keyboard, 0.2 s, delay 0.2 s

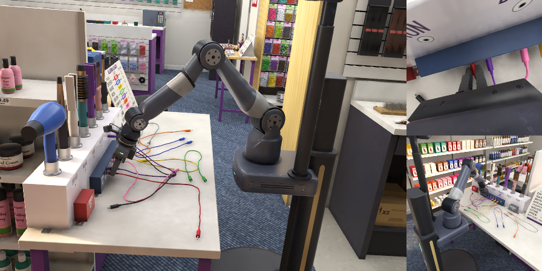R -288 622 1240, -37 93 -1, -1 0 100, 11. Base. Camera 661, 2 35 94, 100 -7 0

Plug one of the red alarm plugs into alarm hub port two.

> d4 z11
